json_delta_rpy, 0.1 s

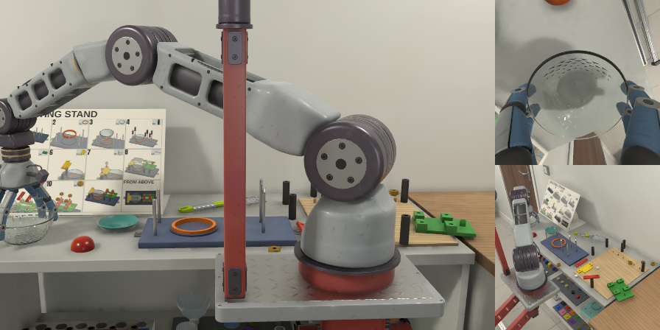R 629 662 879, 0 0 -100, -87 50 0, 126, tips 18 -73 146, 18 75 145, -18 74 146, -18 -73 146. Base. Camera -543 214 1281, 97 -6 -22, -6 -100 0

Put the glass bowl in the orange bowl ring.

{"arm": {"thumb": {"thumb_x": 0.0, "thumb_y": -6.2, "thumb_z": -1.5}, "index": {"index_x": 0.0, "index_y": -7.2, "index_z": 2.4}, "middle": {"middle_x": 0.0, "middle_y": 3.0, "middle_z": 0.8}, "ring": {"ring_x": 0.0, "ring_y": 9.5, "ring_z": 3.2}}}
